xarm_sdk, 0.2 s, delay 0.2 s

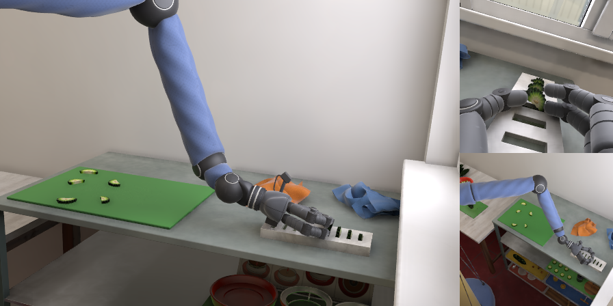R -269 -1124 42, -71 -66 -24, -70 69 19, 24, tips 0 -25 159, 15 20 159, -15 23 160. Base. Camera -1106 -301 515, 82 -51 -26, -52 -85 5
arm.set_servo_cartesian([-269.5, -1124.0, 41.9, 140.9, -72.3, -96.8])
arm.set_gripper_position(134)
arm.move_thumb(0.0, -24.7, 159.1)
arm.move_index(15.2, 20.5, 159.2)
arm.move_middle(-15.2, 23.1, 159.8)
base.move(0.0, 0.0, 0.0)

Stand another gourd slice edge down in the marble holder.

arm.set_servo_cartesian([-267.4, -1121.5, 40.2, 140.9, -72.3, -96.8])
arm.set_gripper_position(122)
arm.move_thumb(0.0, -23.5, 159.0)
arm.move_index(15.2, 20.4, 159.3)
arm.move_middle(-15.2, 22.3, 160.0)
